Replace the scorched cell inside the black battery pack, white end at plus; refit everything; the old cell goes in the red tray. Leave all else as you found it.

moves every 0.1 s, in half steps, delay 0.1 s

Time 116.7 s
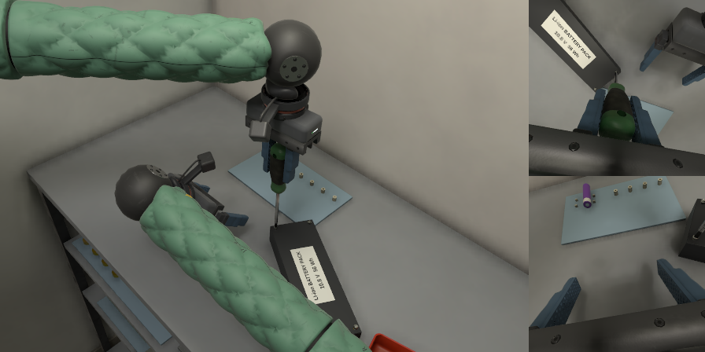C542 R490665413552566554572500431100e551642295 L514631398499600500422499562031e392561369

hold
L501502496500454498500
L503502493500408498500
L503502495500384498500e509526494
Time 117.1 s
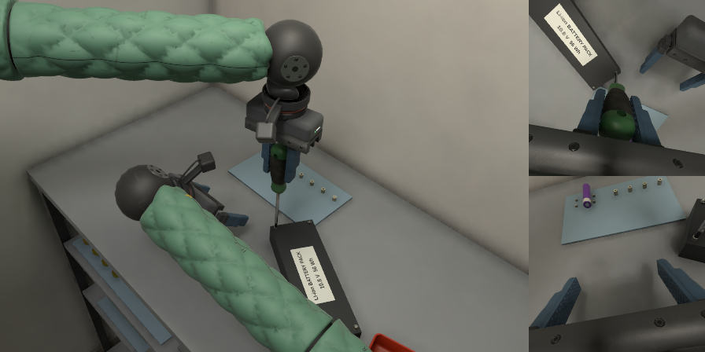C542 R490665413552566554572500431100e551642295 L514631398499600500411499546031e392562369

L503502495499382496500
L504502497499380496500
L504502497500384498500e509524494
L502500500500384498500
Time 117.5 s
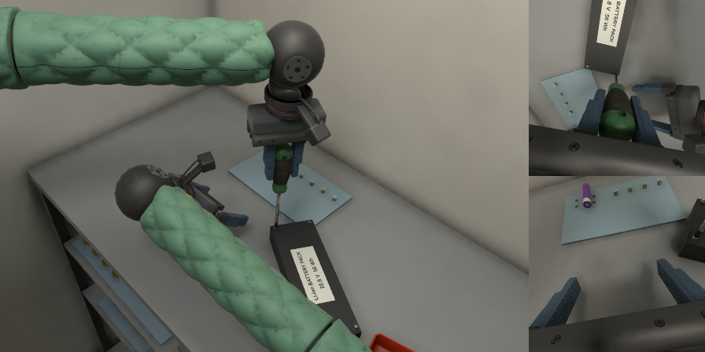C542 R490665413552566554572500431100e551642295 L515631398499600500406499466031e392566368

L502500500500382498500
L500500500500380498500e511528494
L500500500500380498500
L498500500500382498500
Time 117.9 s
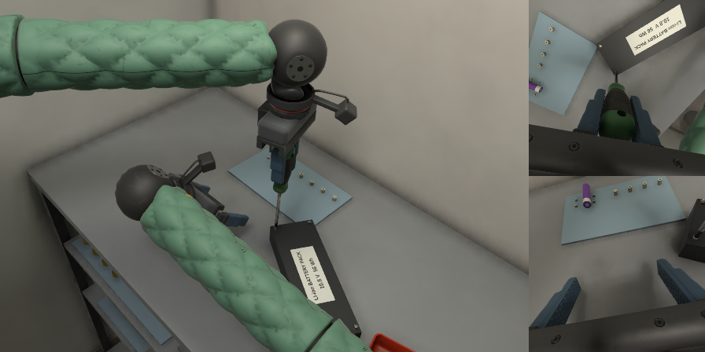C542 R490665413552566554572500431100e551642295 L516631398500600500462500408031e393569368

L498500500500384498500e513526493
L498500502500384498500
L496500501500382498500
L496500501500382498500e511532492
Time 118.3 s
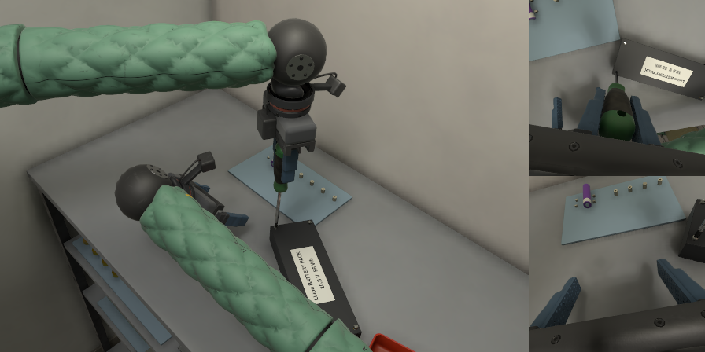C542 R490665413552566554572500431100e551642295 L516631399500600501541501409031e393572367

L494500501498382498500
L494500499498382498500
L493500497500384498500e513530491
L495500497500410498500
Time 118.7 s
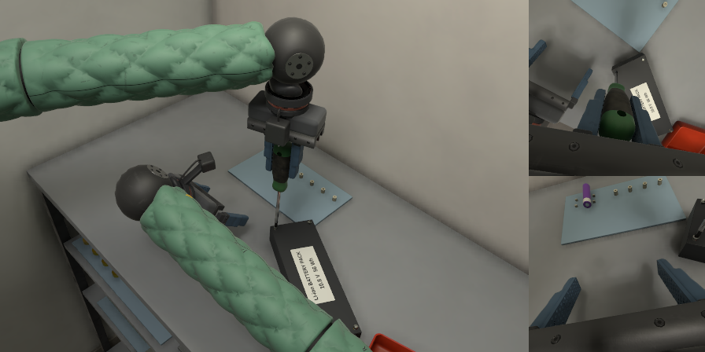C542 R490665413552566554572500431100e551643295 L515631400500600501595501469031e393578366

L495500497498438498500
L497500496498460498500
L497500496498470500500
L497500496498476500500
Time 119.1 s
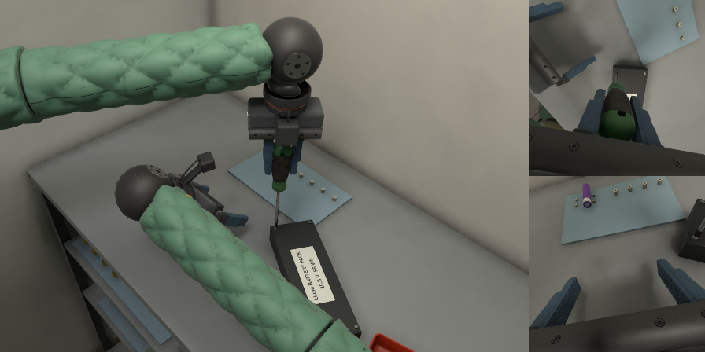C542 R490665413552566554572500431100e551642295 L515631400500600501600500509031e393581365

L497500496498476498500
L497500494500476498500
L497500494500478500500e507506497
L497500496498478500500
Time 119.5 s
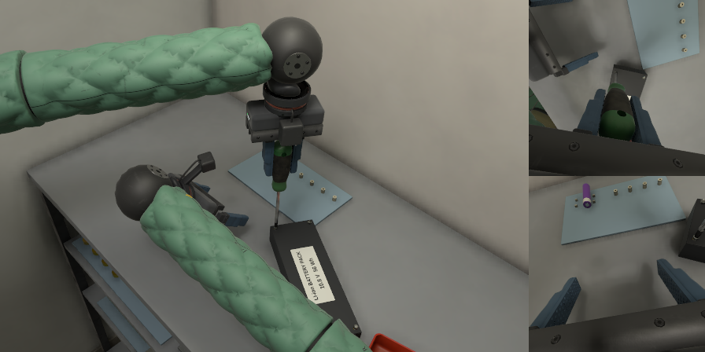C542 R490665413552566554572500431100e551642295 L515631400500600501597500526031e393583364

L497500496498476498500
L497500496500476498500
L497500496500478500500
L499500496498486500500
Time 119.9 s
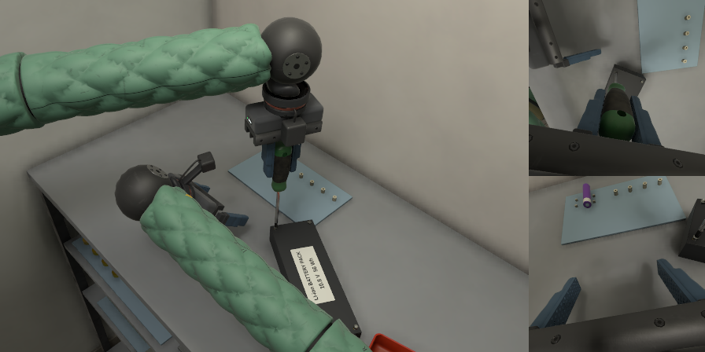C542 R490665413552566554572500431100e551642295 L514631400500600501591500541031e393583364

hold
hold
L497492496
L497482496
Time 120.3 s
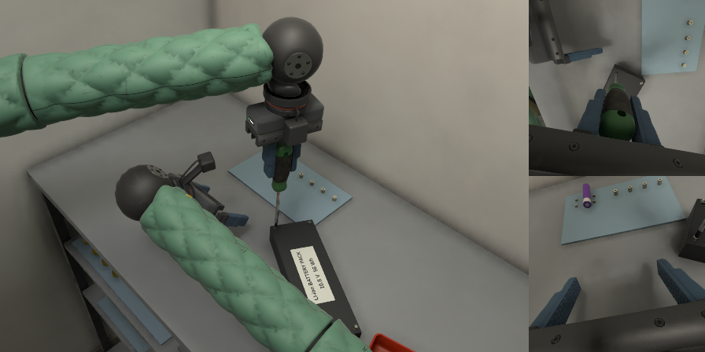C542 R490665413552566554572500431100e551642295 L514631400499600501590501544031e394584364

L497470496
R497494496500500500510 L498466498
R492486489498498500500 L490472510500508500500
R484478483494494501500e504490509 L476480525500518500500
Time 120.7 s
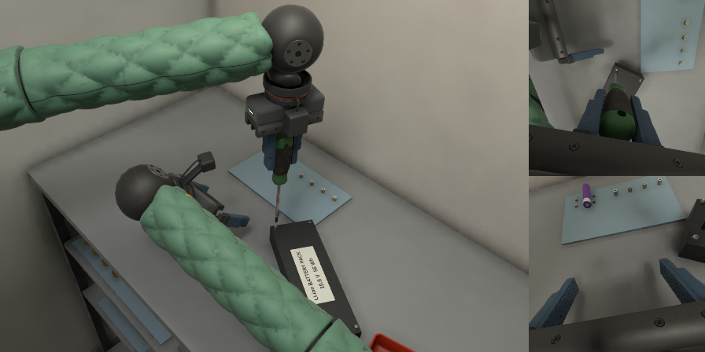C542 R490665413552566554572500431110e551642295 L514626400499600500590501544031e394582364

R478462468486484503500 L455480551500532498500e480474510
R479450453479476506500 L437478573500546498500
R497456443471470508500 L419480587500554500500
R525466438465462511500 L407486589500556500500
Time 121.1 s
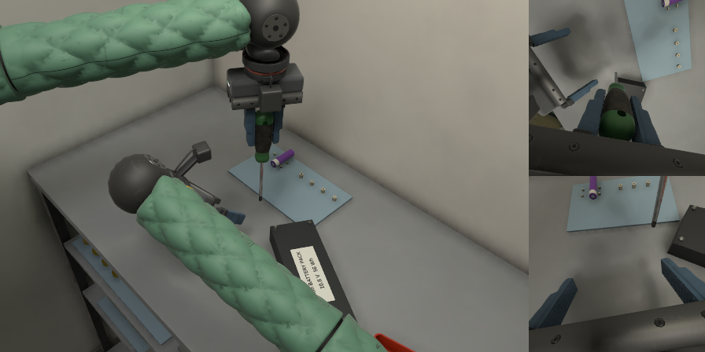C542 R486657406543573553581495441110e555640295 L505622412500600500598500519031e388577366

R559484438461458511500 L400490586502556500500
R584498437458454512500e603462452 L398492585502556500500e450476505
R592506438458454512500e603456452 L398496574500558500500e453478501
R596504439458454512500 L393496569500560502500e453484501
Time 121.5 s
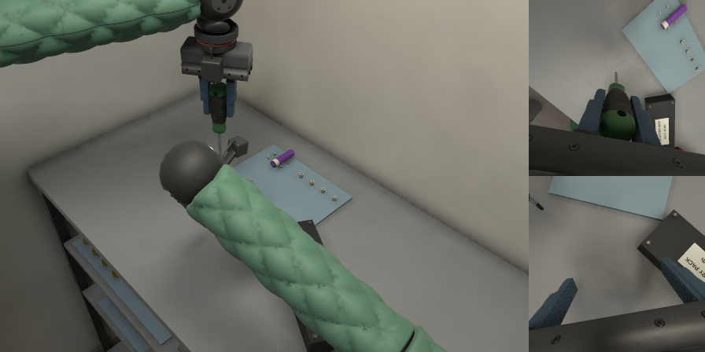C542 R499655393523589540595489470110e572635287 L485621430500600500598500479031e375572367

R594504437458454512500 L389498558500564500500e447488498
R592500438459454512500 L387496548500566500500e446490496
R592500438459456510500 L384496544500568500500e444492492
R579500444463460509500 L399496536500562500500e456490494
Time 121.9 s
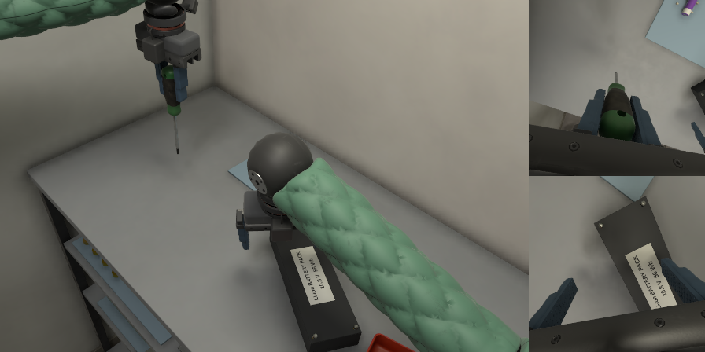C542 R519656381506598517600493506110e592625276 L462621442500600500579500438031e360568367

R560500460473470507500 L424498527500546500500
R538500474483482505500 L452498515500530500500
R518498486 L477496506
hold
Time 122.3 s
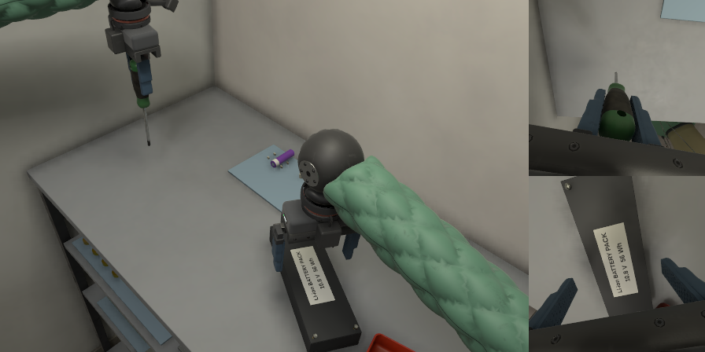C542 R530657374499600501597501525110e601618270 L448622447500600500557500418031e350566365

L498496498
L498496498500502500500
hold
hold
hold
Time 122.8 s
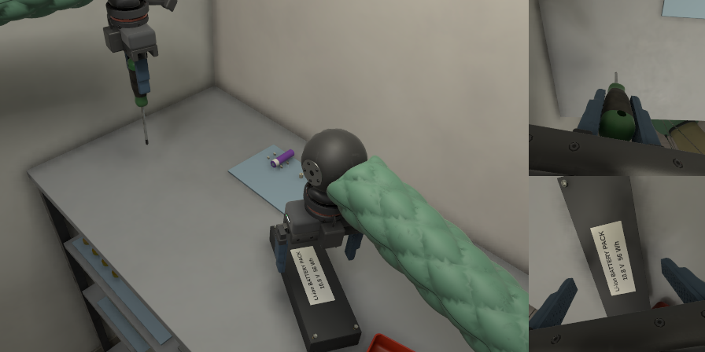C542 R530657374499600500597501525110e602617270 L448621447500600500556500417031e350566365

hold
R496498499 L499496496
hold
L497496496
R498496498
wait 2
R498504498
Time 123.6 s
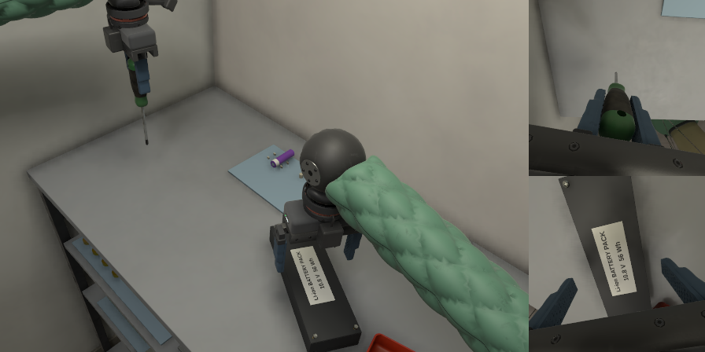C542 R530657374499600500597500525110e602618270 L448621447500600500556500417031e350566365

R498512498
R498528498
R498540500
R498550498
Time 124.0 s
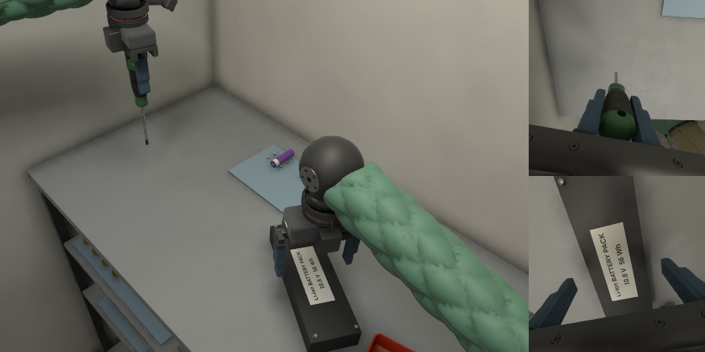C542 R530661374499600500597501525110e601618270 L448621447500600500556500417031e350566365

R498552498
R498546498
R498538498 L497496496
R496524499
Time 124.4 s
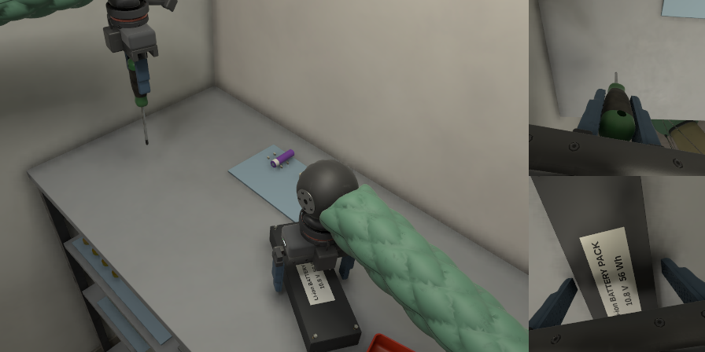C542 R530672374499600500597500525110e599622268 L448621447500600500556500417031e350566365

R497512496
R498502498
hold
R498498498500500500460
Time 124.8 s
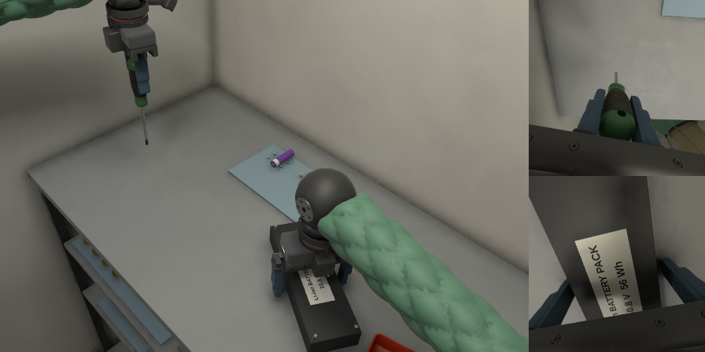C542 R530675374499600500597501525110e599623267 L448621447500600500556500417031e350566365

R500496498500500498460
R500496498500500498460
R498496498500500500460
R498496498500500500490
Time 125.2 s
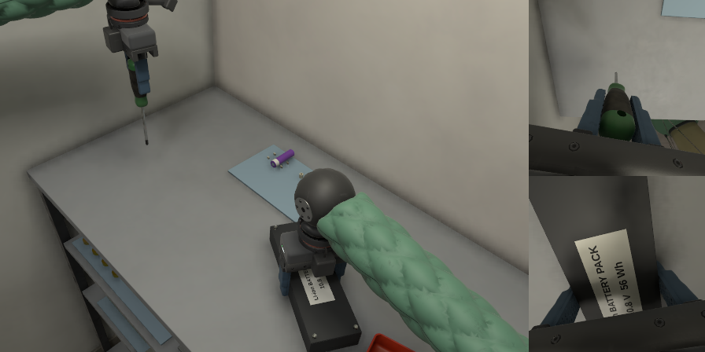C542 R530675374500600500597500525083e599623268 L448621447500600500556500417031e350566365

R498496498500500500490
R498496498500500500490
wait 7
R498492498
R498488498
R494482501500506500500
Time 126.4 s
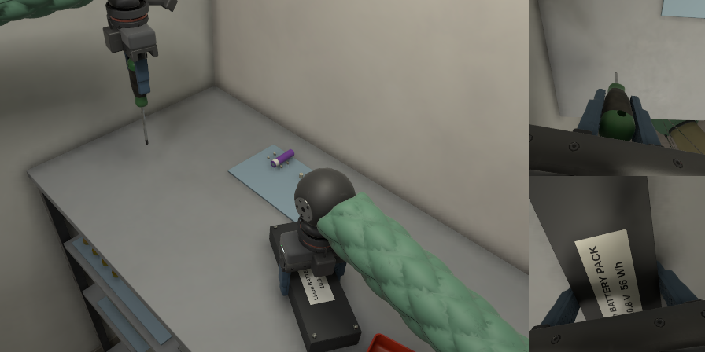C542 R530675374500600500597500525083e599623268 L448621447500600500556500417031e350566365

R491478504500514500500
R482476512500528500500
R475474521500540500500
R469478528500554500500
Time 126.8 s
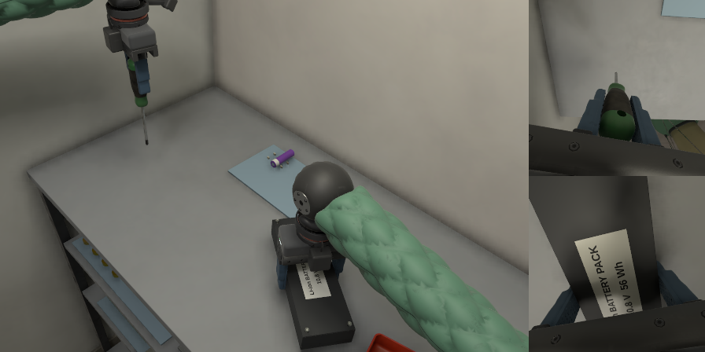C542 R528672375500600500599500515083e597624269 L448621447500600500556500417031e350566365

R462484534500564500500
R460490534500568498500
R460492534502568498500
R460492534502570500500
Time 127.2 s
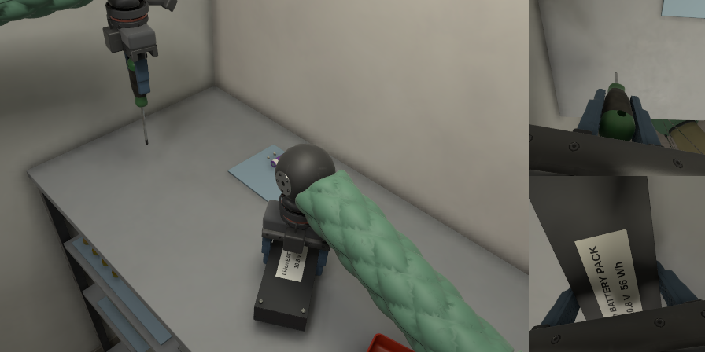C542 R521670382500600499596500472083e587631275 L448621447500600500556500417031e350566365

R460492534502568500500
R460492536500570500500
R460494534500568500500e427526542
R460494536500570500500e426524541
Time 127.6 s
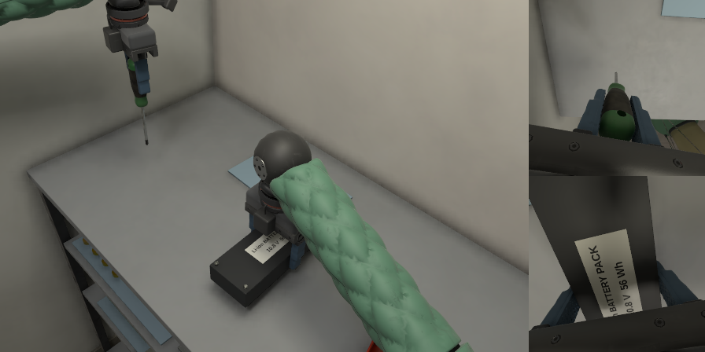C542 R513669390500600500570500429083e574639281 L448621447500600500556500417031e350566365

R460494536502570498500e424524539
R458494535502570500500e420524538
R458494535502570500500e418522538
R462494534500570500500e418518538
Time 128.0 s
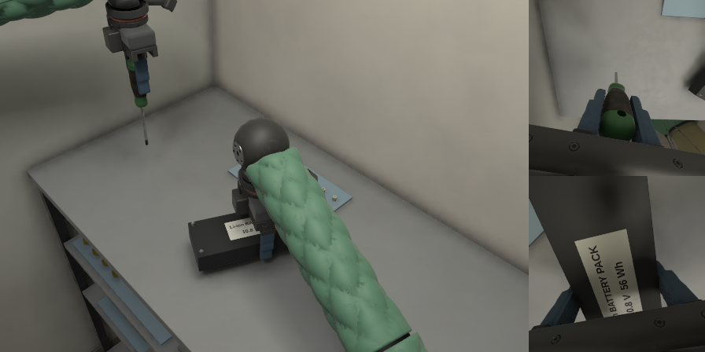C542 R505669398500600500526500403083e559644287 L448621447500600500556500417031e350566365

R462498536500570500500e416516538
R460498536500570500500e413512537
R460500534502570498500e415508535
R461502532502566498500e421504533
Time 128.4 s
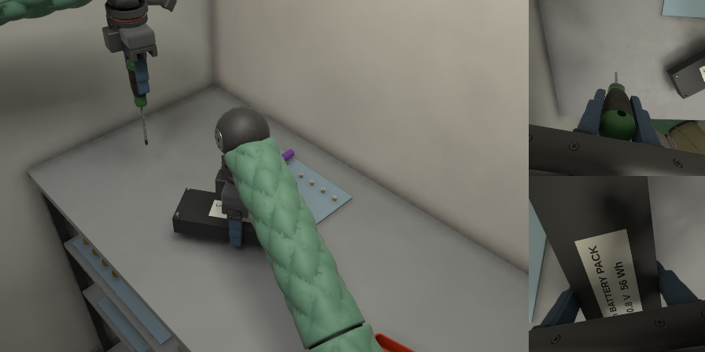C542 R497670405500600500476499403083e543649292 L448621447500600500556500417031e350566365

R465504529502560500500
R474506523500546500500
R481508516500534500500
R491510508502520500500
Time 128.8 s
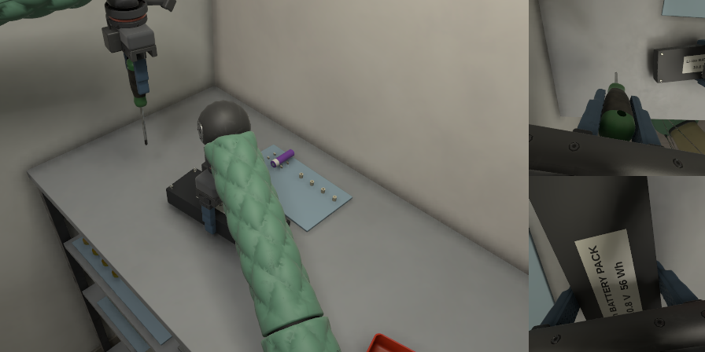C542 R490672412500600500438500422083e529651295 L448621447500600500556500417031e350566365

R496510503502510500500
R502506498
R502500498
R502498498
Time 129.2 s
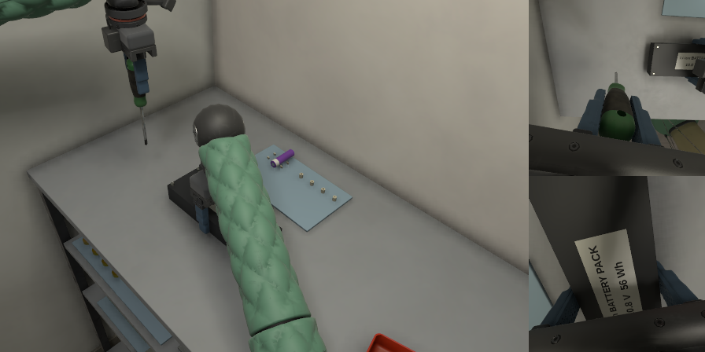C542 R488675413500600500430500428083e525652295 L448621447500600500556500417031e350566365

hold
hold
R502494498
hold
hold
hold
R502496498500500500516
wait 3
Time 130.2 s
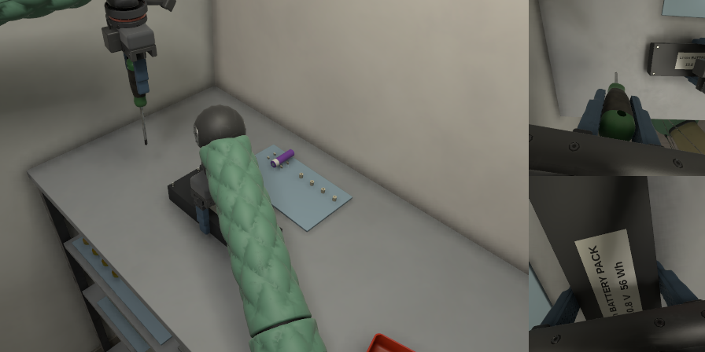C542 R489675413500600500430500428083e525652295 L448621447500600500556500417031e350566365

hold
hold
R499496496
R499488496
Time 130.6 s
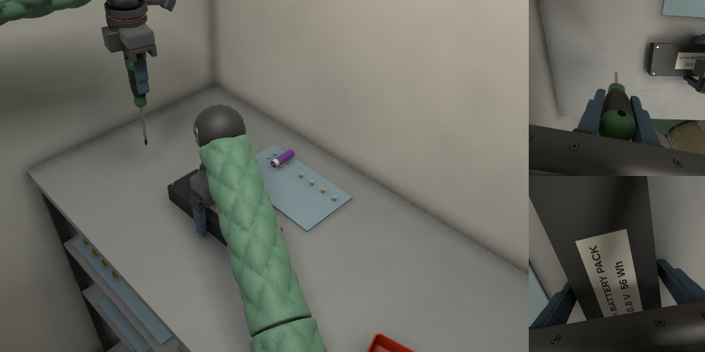C542 R489675413500600500430500428099e525652295 L448621447500600500556500417031e350566365

R500472498
R500450500
R503436493500494500500
R514432479500482500500
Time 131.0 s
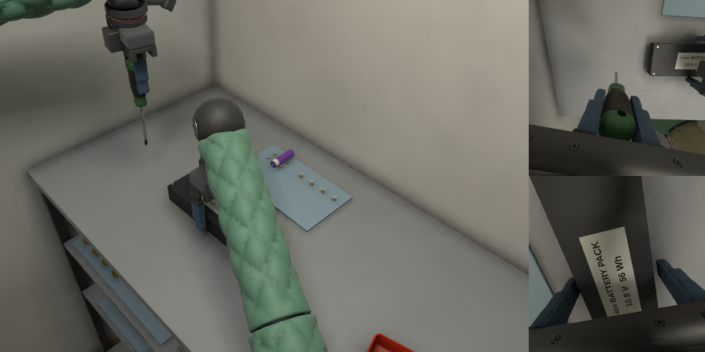C542 R488670413500600500430500428099e525651297 L448621447500600500556500417031e350566365

R529440462500464500467e551484502
R548456442500438500500e586486484
R559474426500418500500e610484469
R564488419498406500500e620482459
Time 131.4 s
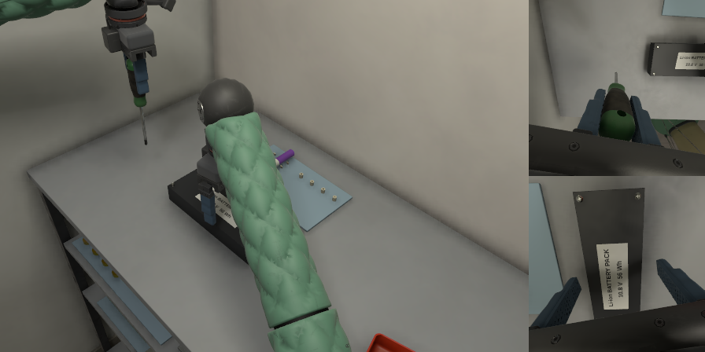C542 R494658406501600501451501413097e536649295 L447621447500600500556500417031e350566365

R566494418498400500500e624474454
R564498419498396502500e621468450
R560500419498398502500e614462448
R560500419498400500500e612454446
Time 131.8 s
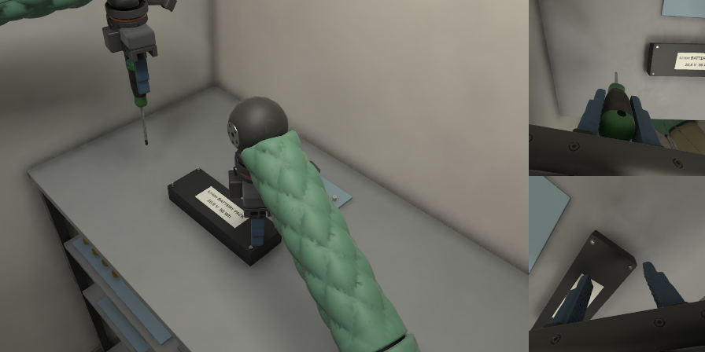C542 R507657390500600501518501402066e561645284 L448621447500600500556500417031e350566365

R560498419498400500500
R562498419498396500500
R560500419498398500500
R560498419500398500500
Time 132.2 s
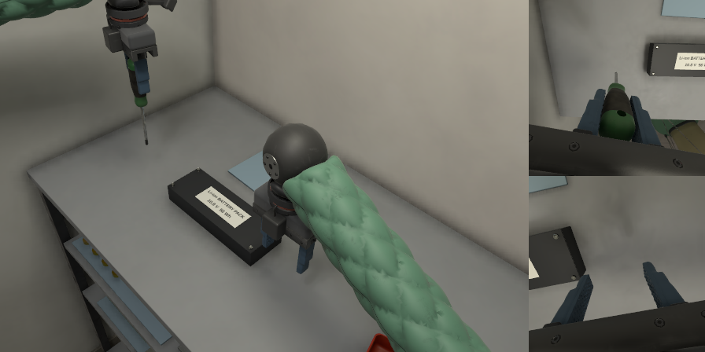C542 R519657374500600500579500439066e585635271 L448621447500600500556500417031e350566365

R560498419500400500500
R560498419498400500500
R560498419498398500500
R560500417498398500500
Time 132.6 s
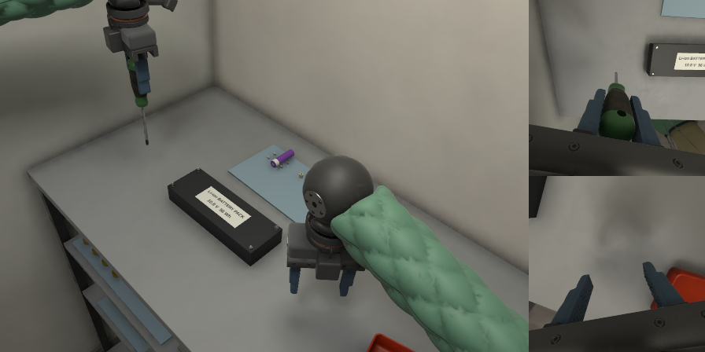C542 R532657358500600501600500506066e605620256 L448621447500600500556500417031e350566365

R561506415500402500500
R563512415500408500500
R557516424500422500500
R540512443500444500500
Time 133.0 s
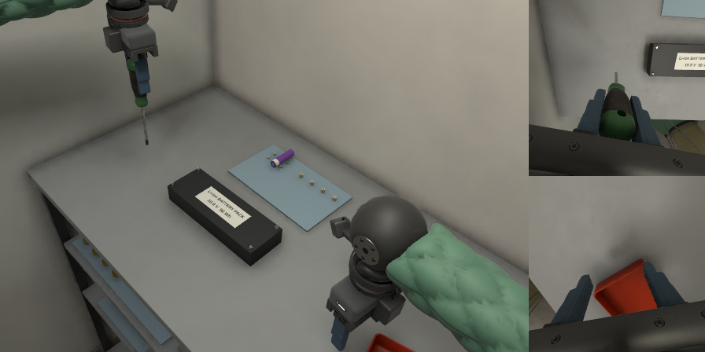C542 R545659341500600500574500568066e621602240 L448621447500600500556500417031e350566365

R522508467498468500500
R509502484
hold
hold
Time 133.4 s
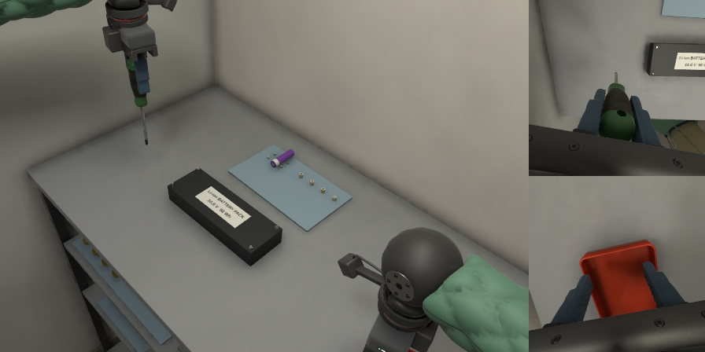C542 R551661333499600500552501586066e626593232 L448621447500600500556500417031e350566365

hold
hold
hold
hold
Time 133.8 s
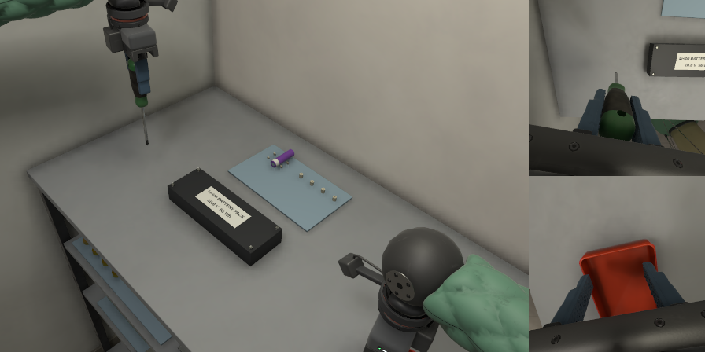C542 R552661334500600500552501585066e626593232 L448621447500600500556500417031e350566365

hold
R498504500
R496514503
R495528505
R493540505
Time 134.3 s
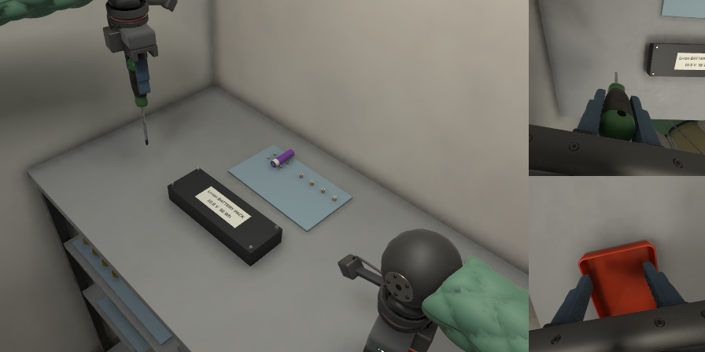C542 R551663334500600500552501585066e626594232 L448621447500600500556500417031e350566365

R493544505
R491540504
R483524507
R474510511502498500500
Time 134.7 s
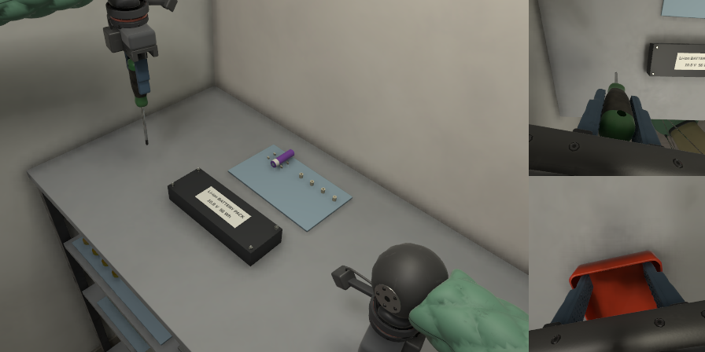C542 R550671335500600499552501585066e623599233 L448621447500600500556500417031e350566365

R463500517
R449498520500496500500
R439496524
R434496529500496500500
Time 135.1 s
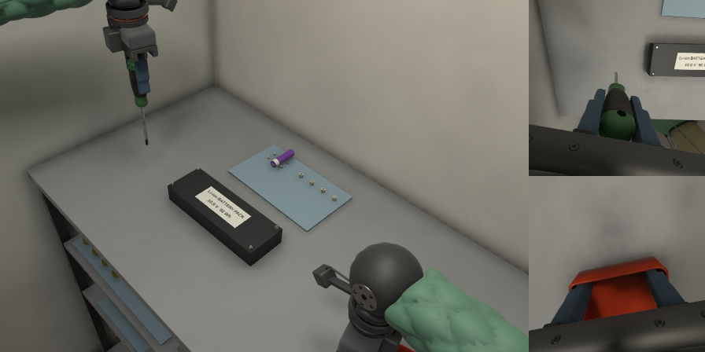C542 R543673339499600500551500586066e619605238 L448621447500600500556500417031e350566365

R432498527500496500500
R432498527500496500500
R436496526502496498500
R434496527502496498500
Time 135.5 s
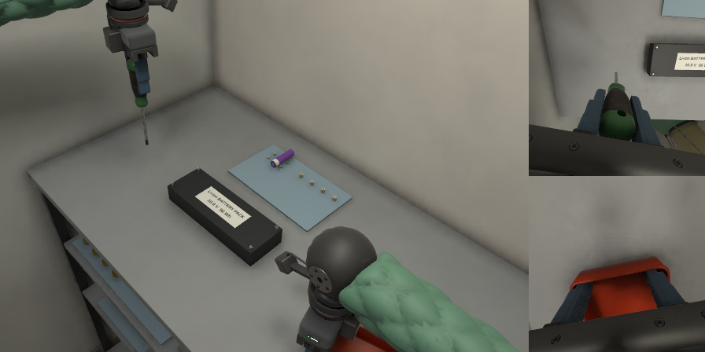C542 R530673345499600499548501587066e612615248 L448621447500600500556500417031e350566365

R432496529500496500500
R432496529500496500500
R432496527500494500500
R434498527
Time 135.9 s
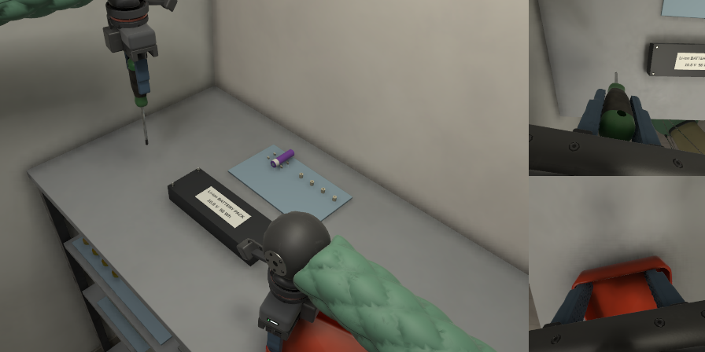C542 R516673351500600500546500589066e603622259 L448621447500600500556500417031e350566365

R432498527500496500500
R436496526502496500500 L499496496
R442496525 L509496492502506500500
R453494521500498500500 L522496488502518500500
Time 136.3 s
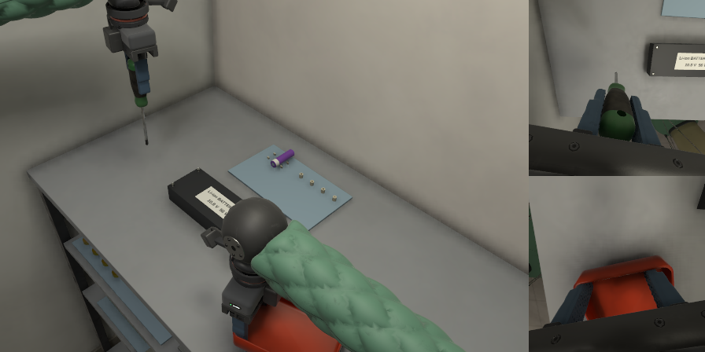C542 R503673357500600500543500590066e593628269 L448621447500600500556500417031e350566365

R468488512 L547496479500534500500
R483478505 L570496472500550500500
R494460501502504502500 L589496465500560500500
R499446504502512502534 L596494461500566500500e584500513
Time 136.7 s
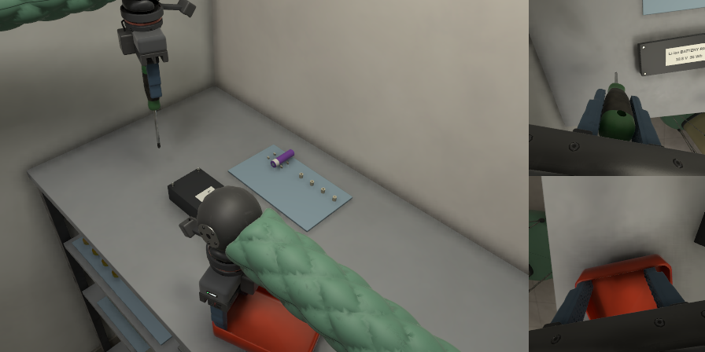C542 R496671360500600500542500591066e588630274 L457621444500600500536500407031e355566366

R493444516504534501500 L593494456500568500500e580494511
R483454530506558501500 L585496455500568500500
R473468540509582502500 L572498452500566500500
R469476549509596504500 L567498445500566500500
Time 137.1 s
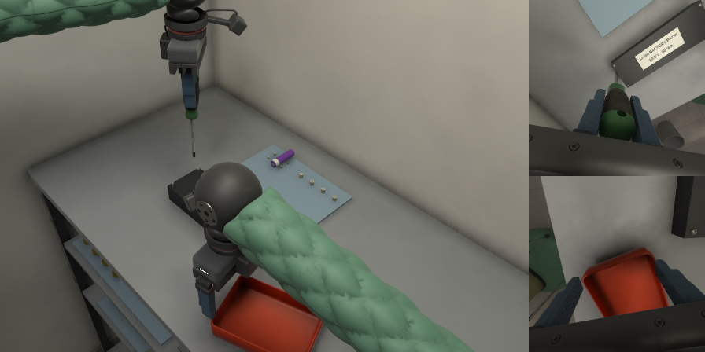C542 R495662363499600503561498579100e585631277 L476621436500600500490500401031e368565368

R467480553511604504500 L564496439500568498500
R469480553511606504500 L562496439500568498500e551500502
R471482552515602503500 L562496439500568500500e555498502
R471484552518596501500 L562494439500566500500e553498500
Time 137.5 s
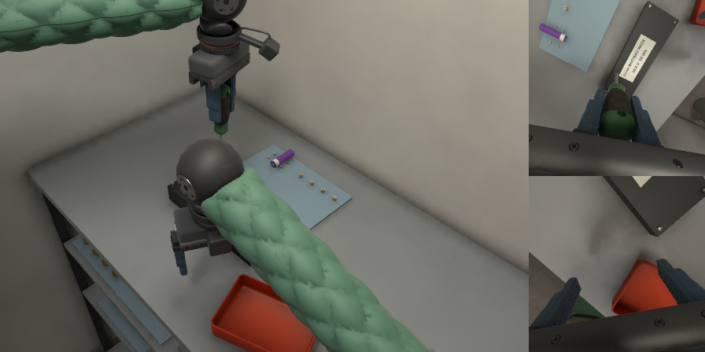C542 R489657374501600510598498519100e570641281 L490621425500600500445500417031e375565369

R473486560531584492500 L558496440500566500500e551502498
R470488569545572481500 L552496441500566500500e549502499
R472490577559558468500 L546496440500568500500e542502498
R474492578565546459500 L540496442500568498500e534504498
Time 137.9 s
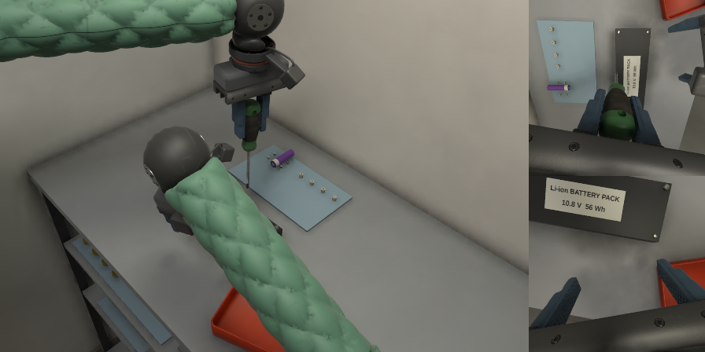C542 R484655387515595526591497458100e554648285 L503621413500600500412500452031e383563369

R488494578560536460500 L532496443500566498500e530504498
R502500577549528468500 L526498442500568500500e524504497
R528514570531516480500 L512502443500568500500e510506498
R542524561514506489500 L494506446500566500500e494506499
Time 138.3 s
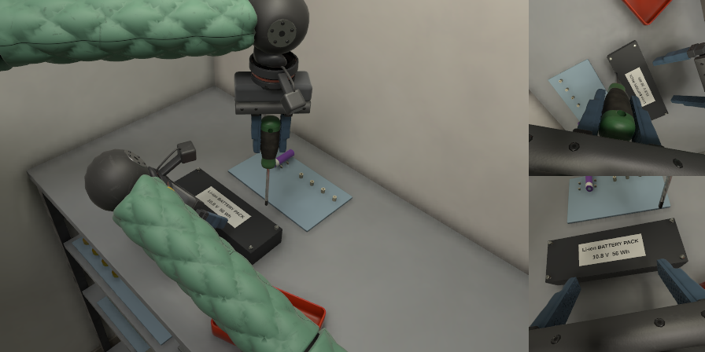C542 R481655403547572551574499433100e546646293 L510621401500600500400500498031e388563369

R541532545 L474510450500564500500
R526534528 L463512454498560500500
R512532512 L460514459498550500500
R502524502 L465516466500534500500
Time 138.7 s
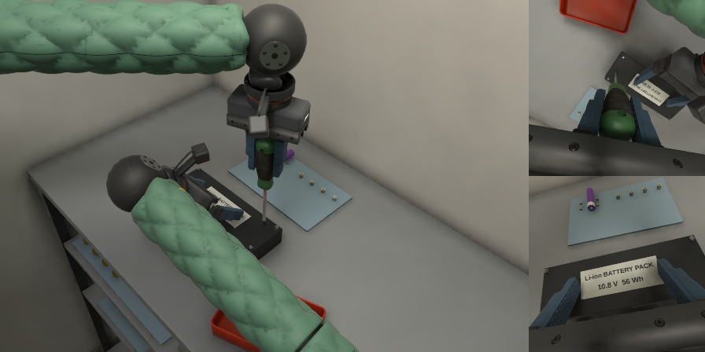C542 R488661413552566554572500430100e547645295 L507624391500600500410500543031e382563369

R498514498 L477512478500518500500
R500512498 L487510486
hold
L498502498
